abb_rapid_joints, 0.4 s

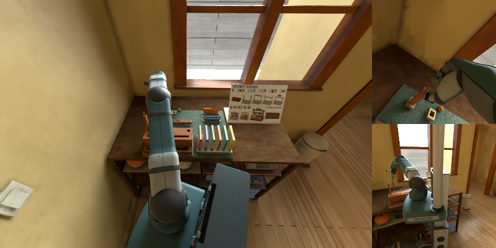R joints 61 59 52 30 16, 458 -667 215, 16 5 -99, 28 -96 0, 19, tips 15 23 124, 15 70 126, 7 43 74. Torso joints 736. Base. Head -70 47. Camera -33 98 843, 23 -64 -73, -94 -34 0
MoveAbsJ [60.9,59.4,52.4,30.1,16.0], vmax, fine, tool0;
g_MoveTo 18.8;
Set_thumb [15.4,23.0,124.5];
Set_index [15.1,70.2,125.6];
Set_middle [6.7,43.4,73.8];
Set_torso [736.0];
Set_base [0.0,0.0,0.0];
Set_head [-69.9,47.0];

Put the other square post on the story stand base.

MoveAbsJ [60.9,61.7,53.8,26.4,16.1], vmax, fine, tool0;
g_MoveTo 18.6;
Set_thumb [15.5,23.1,124.5];
Set_index [15.1,70.0,125.6];
Set_middle [6.7,43.5,74.0];
